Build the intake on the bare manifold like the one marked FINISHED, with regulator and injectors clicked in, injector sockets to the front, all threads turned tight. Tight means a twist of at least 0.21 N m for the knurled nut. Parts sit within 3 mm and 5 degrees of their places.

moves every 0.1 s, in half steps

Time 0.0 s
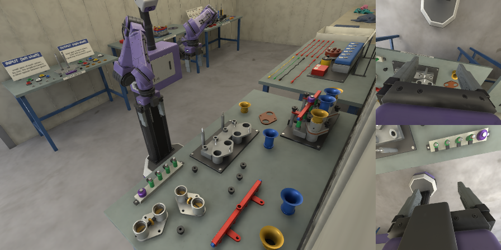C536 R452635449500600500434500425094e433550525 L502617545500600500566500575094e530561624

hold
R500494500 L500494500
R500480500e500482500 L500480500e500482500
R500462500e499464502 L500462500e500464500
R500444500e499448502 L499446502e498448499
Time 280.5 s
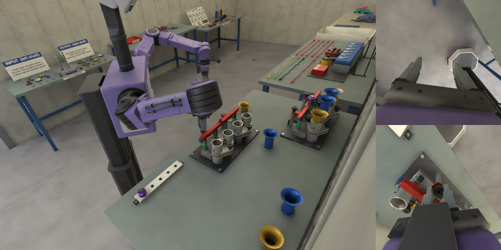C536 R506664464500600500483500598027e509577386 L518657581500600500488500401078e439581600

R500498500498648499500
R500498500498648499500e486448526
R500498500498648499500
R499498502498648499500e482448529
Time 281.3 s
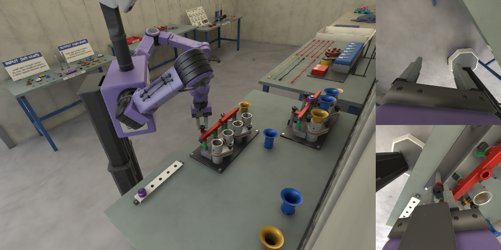C536 R506664464500600499600500497027e503559397 L518657580500600500488500401078e439580600

R499498502500648500500
R499498502500648500500
R499498502500648500500e455446558
R500498500498644499500
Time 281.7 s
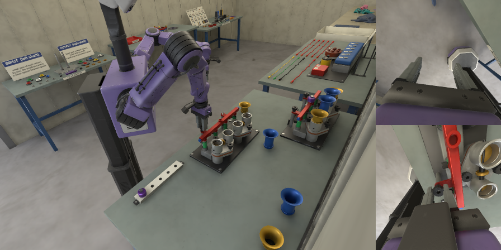C536 R506664464499600500560500420027e496549406 L518657580500600500488500401078e439580600

R500498500498628499500e458460552
R500498500498610499500
R500498500498596499500
R500498500498590499500
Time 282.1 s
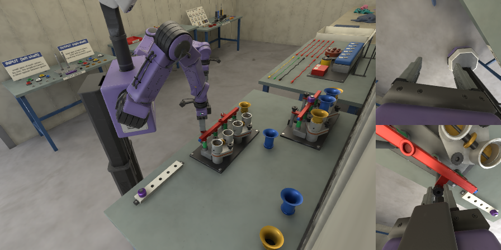C536 R506664464499600500504500400027e489543415 L518657581500600500488500401078e439580600

R500498500498590499500e466480541
R500498500498590499500
R500498500498590499500
R500498500498590499500
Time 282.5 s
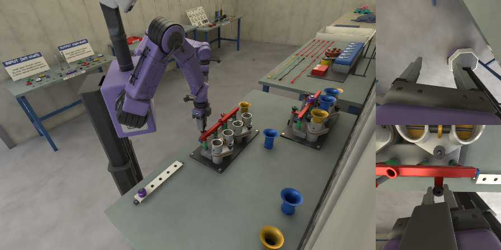C536 R506664464499600500451500413027e484540422 L518657581500600500488500401078e439580600

R500498500496588498500e468490537
R500498500498588499500
R500498500498590499500
R500498500500588500500
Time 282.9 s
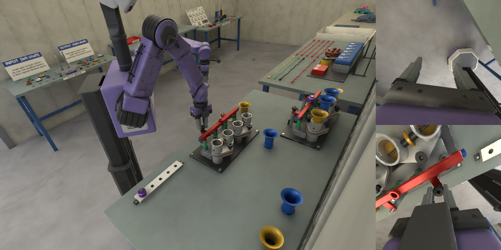C536 R506664464500600500410500457026e478538428 L518657581500600500488500401078e439580600

R500498500500570500500
R500498500500550500500
R500498500500536500500
R500500500500494500500
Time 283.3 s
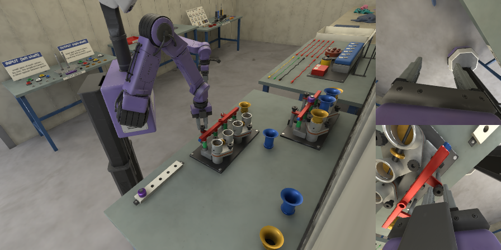C536 R506664464500600500401500483025e475538432 L518657581500600500488500401078e439580600

hold
hold
hold
hold
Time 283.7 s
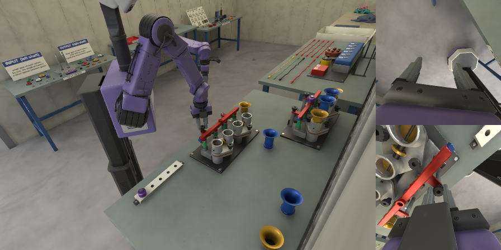C536 R506664464500600500403500477025e475538432 L518657581500600500488500401078e439580600

R500500500500498500510
R500500500500498500508
hold
hold
R498496499
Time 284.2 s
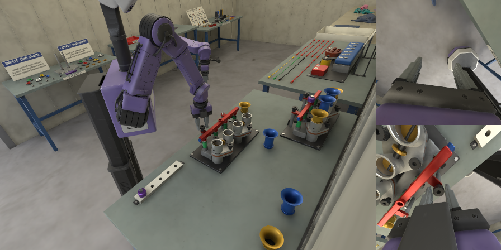C536 R506664464500600500403500476033e475538432 L518657581500600500488500401078e439580600

R499478497
R504462493500498500500
R518452476
R536456451498494499500
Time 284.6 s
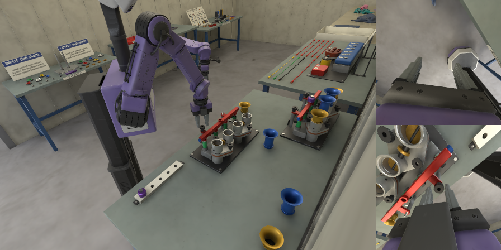C536 R507659463500600500403500475033e473536428 L518657581500600500488500401078e439580600

R562468415498490499500e509490430
R580480386496488498500e522498418
R587494365497486496500e529504413
R585502355496486495500e530510416
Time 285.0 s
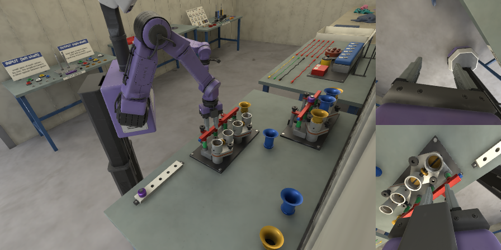C536 R519654446501600499405501469033e475535414 L518657581500600500488500401078e439581600

R578510351496484495500
R575512349495484497500
R568516346495484497500
R563520343495484497500e519528415
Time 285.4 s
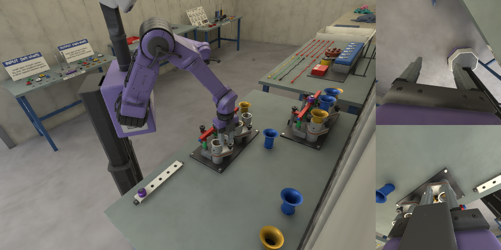C536 R532656420503600498408501460033e480538399 L518657581500600500488500401078e439580600

R553524340496484495500e512532411
R547524339494484494511e506536410
R537526336494484494500
R531528335493484496500
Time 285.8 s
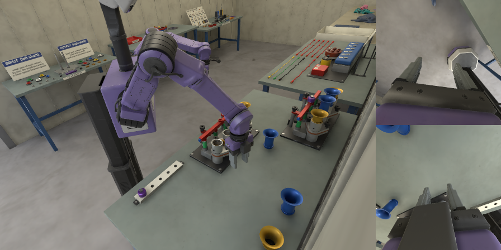C536 R540660392505600496413503451044e481544383 L518657581500600500488500401078e439581600

R522530334493482496500e489544415
R513530334493482496500e483548414
R504530334495484497500e474552413
R496532332495484497500e470554420
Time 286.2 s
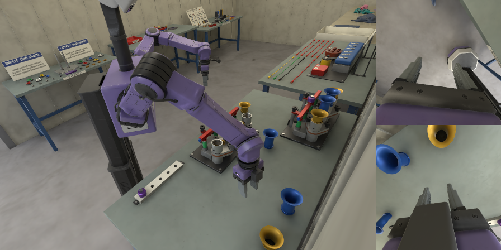C536 R543665364507600494418503443044e478552367 L518657581500600500488500401078e439580600

R488534334495484497500e473552433
R480534335493484496500e483544452
R474534338493484496500e495536468
R468534337493484496500e501538473
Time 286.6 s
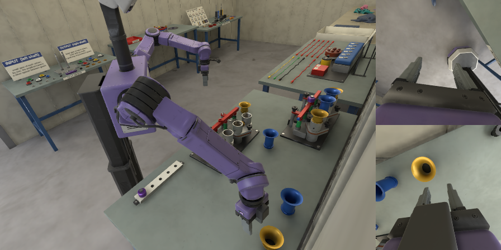C536 R540672335509599493424502435044e475561357 L518657581500600500488500401078e439581600

R460534339493486496500e500544470
R454536341493486496500e496552466
R448538344492486498500e491560461
R447540351494486499500e487568461
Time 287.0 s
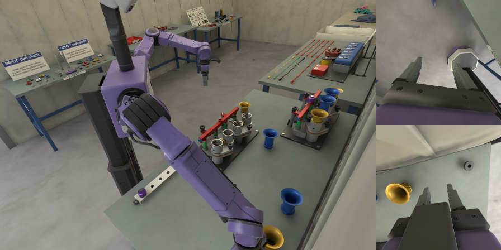C536 R533677312512599491429502429044e474570351 L518657581500600500488500401078e439581600

R448540374494488499500e488568464
R459534403495492497500e488560471
R474522443
R491508475496498498500
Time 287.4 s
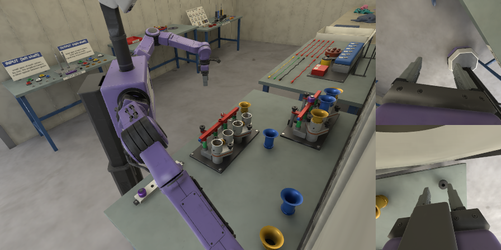C536 R524684290513599489435500424044e471580346 L518657580500600500488500401078e439581600

R498500495
hold
hold
hold
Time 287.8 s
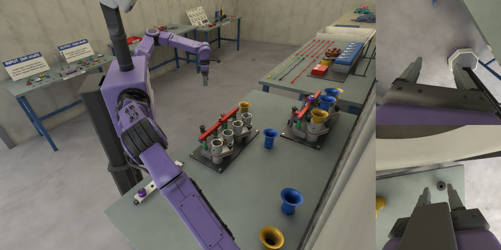C536 R524685289513598488435500424044e471581346 L518657581500600500488500401078e439580600

hold
R501500498
hold
R501500498
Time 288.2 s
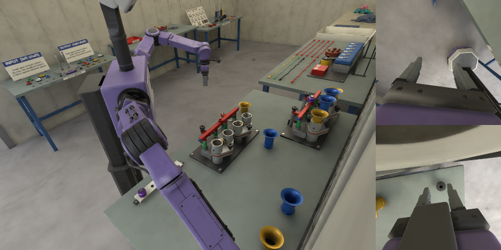C536 R524685289513598488435500424044e471581346 L518657581500600500488500401078e439580600

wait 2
R500504500
R492516498500502500500
R486530497
R489540494502502501500
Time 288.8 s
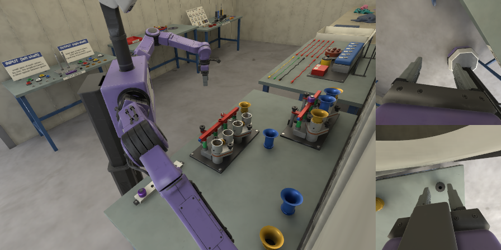C536 R523687289513598488434500425044e471582345 L518657581500600500488500401078e439580600

R496542495
R500532496
R501520498
R501508498
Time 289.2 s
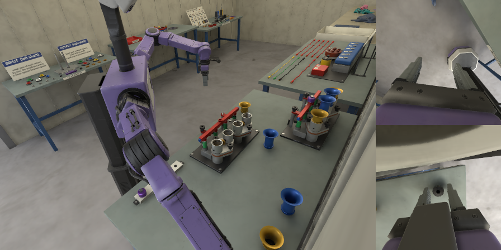C536 R523693288513599489434500425044e471588344 L518657580500600500488500401078e439580600

hold
hold
R500500500498500499460
R500500500500500500460
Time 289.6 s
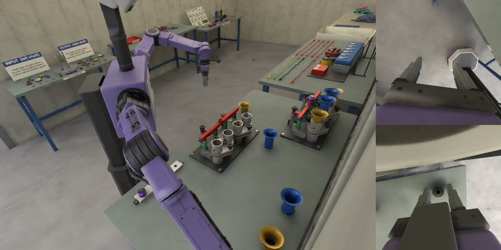C536 R523693288513599489434500425044e471588344 L518657581500600500488500401078e439580600

R500498500500500500465
hold
hold
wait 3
R502490501
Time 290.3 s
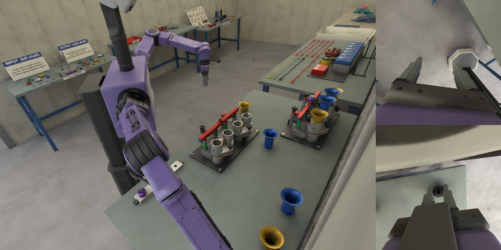C536 R523693288513599489434500425026e471588344 L518657581500600500488500401078e439580600

R503476506500496500500
R509456530496482503500
R516442559494464506500
R525434596492438511500
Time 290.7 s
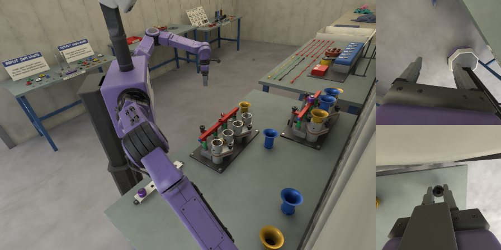C536 R524687292513598488441498419026e472580346 L518657580500600500488500401078e439580600

R532434626491418513500e522398553
R535440646490406518500e522404560
R537448654490400518500
R535454658490398518500
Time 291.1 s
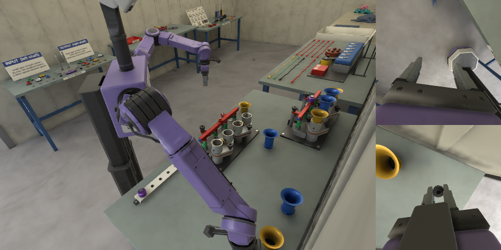C536 R530677315510599488489489401026e475563356 L518657581500600500488500401078e439580600

R534458660490396518500
R531460660492396519500
R530462662492394519500
R527466665494394519500e506468540
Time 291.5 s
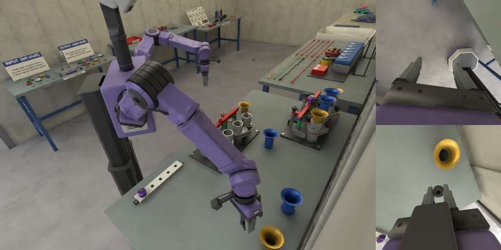C536 R536669342507599487550485415026e477553366 L518657581500600500488500401078e439580600

R525468664494392519500e507476533
R521470664494392519500e510484528
R521470664497392519500
R517472666497394519500
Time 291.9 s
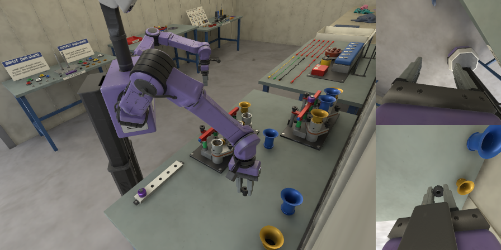C536 R540664370504599487593491463026e479549372 L518657581500600500488500401078e439580600

R515472665498394520500
R511474668498394520500
R510476667501392519500
R507478668501392519500e547518535
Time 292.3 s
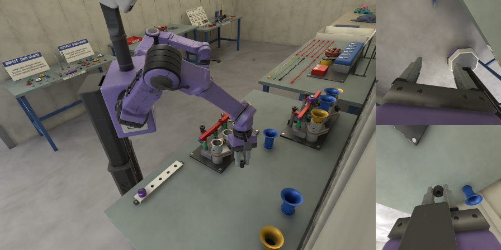C536 R542659399501599486597503526026e485549378 L518657581500600500488500401078e439580600

R503478666501392519500e553522540
R500480668503392520500
R499480670503392520500
R496484671505392521500
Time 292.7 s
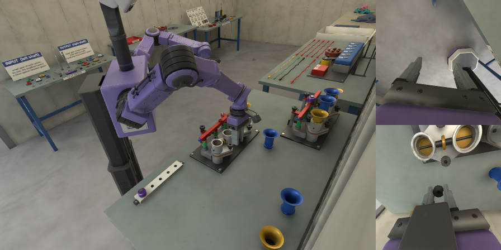C536 R542656424498599486566512574026e495553387 L518657581500600500488500401078e439580600

R494484670506394519500
R490488670507394520500
R486490668507394520500
R484494669509394521500
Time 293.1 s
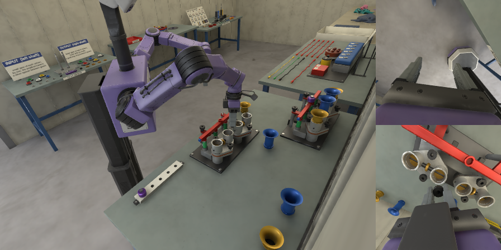C536 R541653456495599485499515599026e504559402 L518657581500600500488500401078e439580600

R482498668509394521500e540566602
R479506668509394521500e533576607
R479516661510398519500
R480530633509418516500
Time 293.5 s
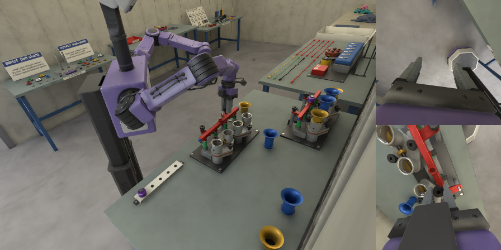C536 R538654485491598485439507579026e510571421 L518657581500600500488500401078e439580600

R484538596508440511500
R492532553506468506500
hold
hold
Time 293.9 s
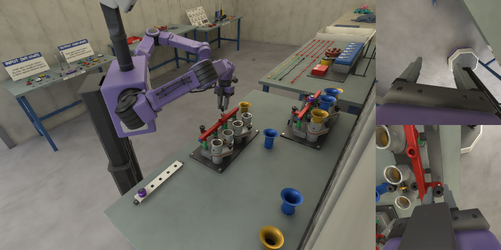C536 R536659498490598486420501560026e511579431 L518657581500600500488500401078e439580600

R500500500
R500500500500500500500
hold
R499500502
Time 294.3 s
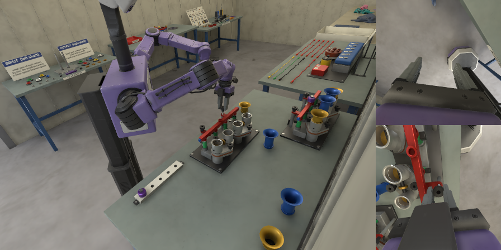C536 R536659498490599486420501560026e511579431 L518657581500600500488500401078e439580600

R499502502
R499506502
R500510500
R500514500
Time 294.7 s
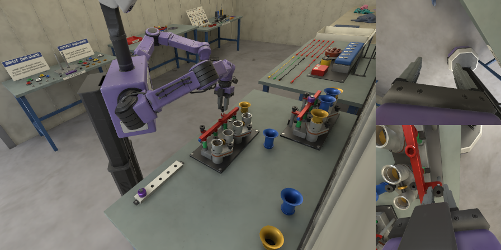C536 R536660498490599486420501560026e511580432 L518657581500600500488500401078e439580600

R500514500
R500514500
R500514500
R500514500
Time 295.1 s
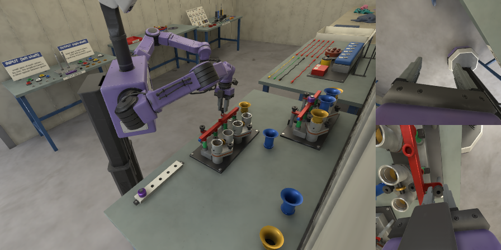C536 R536663498490599486420501560025e511581432 L518657581500600500488500401078e439580600

hold
hold
hold
R499502502500500500510
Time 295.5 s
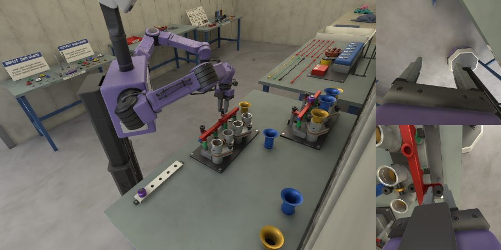C536 R536664498490599486420501560025e511582432 L518657580500600500488500401078e439580600

hold
hold
R500500500507500495500
R500498500516500491500
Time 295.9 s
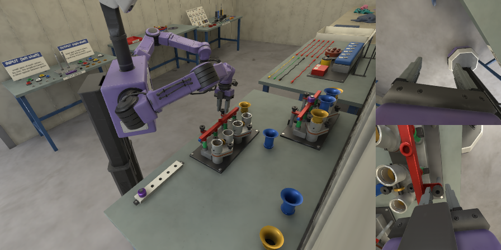C536 R536664498491599486420501560035e511582432 L518657581500600500488500401078e439581600

R500496500521500486500
R501494498522500485500
R500496500517500489500
hold
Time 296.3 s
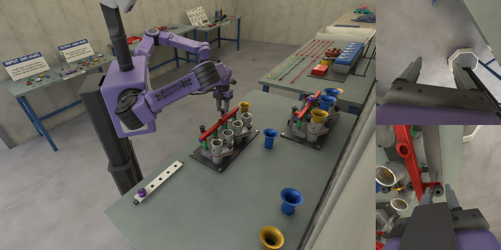C536 R536663498499600499420500560035e512578424 L518657581500600500488500401078e439580600

hold
hold
R500500500500500500465
hold
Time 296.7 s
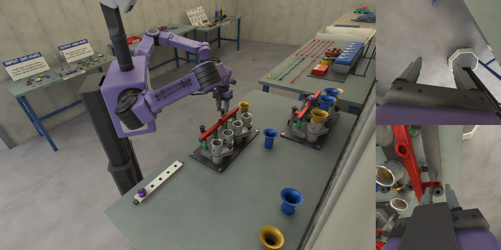C536 R536663498500600500420500560030e512578423 L518657581500600500488500401078e439581600

hold
hold
hold
hold
R498500499500548500500e495490504
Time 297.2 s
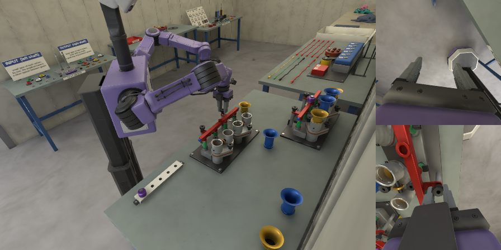C536 R536663498500600500420500560025e512578423 L518657581500600500488500401078e439580600

R498500499500598500500
R497500501500636500500
R497500501500644500500
R497500501500646500500
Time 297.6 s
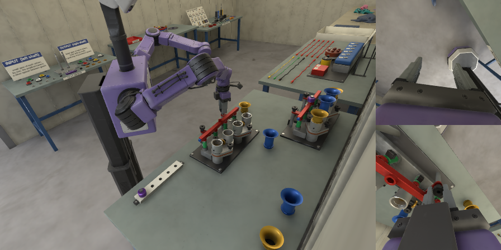C536 R536664498500600500484500599025e509572427 L518657580500600500488500401078e439581600

R496500503499648502500e470462534
R496500503499648502500
R496500503500648500500
R495498504500646500500
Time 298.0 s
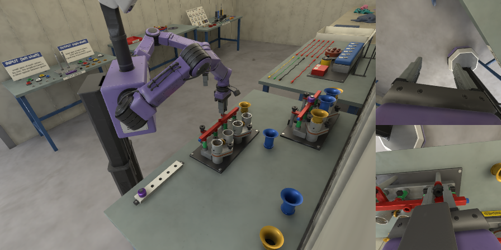C536 R536664497500600500567500574025e504565433 L518657580500600500488500401078e439581600

R495498504500646500500
R497498505500648500500e468478537
R497498505500648500500e479488527
R499498506500648500500e492496511
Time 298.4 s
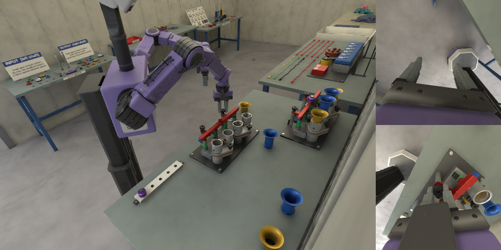C536 R536664497500600500600500495025e498561440 L518657580500600500488500401078e439580600

R499498506500646500500e498500504
R501498507500646500500e499500502
R502498505500648500500e500500500
R502498505500648500500e496500503
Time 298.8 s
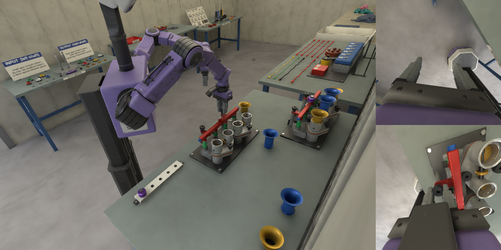C536 R535664497500600499560500420025e498561440 L518657580500600500488500401078e439580600

R502498505500648500500e500500500
R503498504501646498500e501500498
R503498504501646498500e500500500
R503498504501648498500e500500500
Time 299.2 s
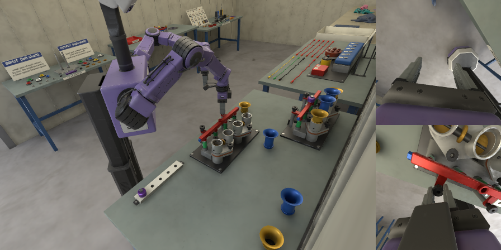C536 R535664498500600500476500403025e498561440 L518657581500600500488500401078e439580600

R504498502500648500500e496498503
R504498502500648500500e497498501
R502498501500638500500e491496509
R502498501500598500500
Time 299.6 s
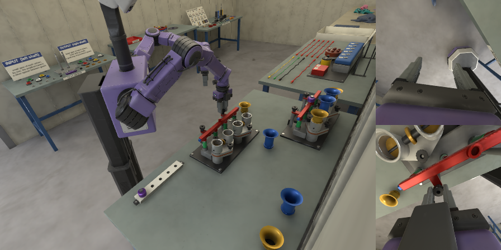C536 R536664498499600500411500455025e497561441 L518657581500600500488500401078e439581600

hold
hold
hold
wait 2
R501498498500500500510
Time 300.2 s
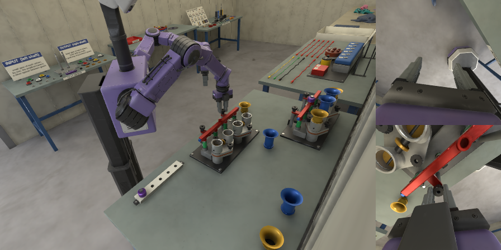C536 R536664498500600500406500466025e496560442 L518657581500600500488500401078e439581600

R501496498500500500508
hold
hold
R500500500500494500500
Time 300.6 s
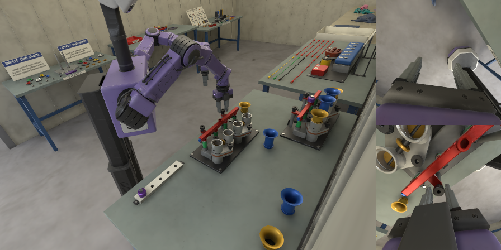C536 R536663498500600500406500466033e496560442 L518657581500600500488500401078e439581600

R500502500500462500500
R500502500500424500500e524512477
R498502499500388500500
R500500500500372500500e538524459
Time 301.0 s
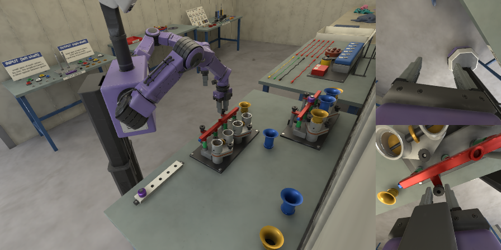C536 R536663498500600500424500435033e499562439 L518657581500600500488500401078e439580600

R500500500500364500500
R500500500500362500500
R500500500500362500500e533534461
R500500500500362500500
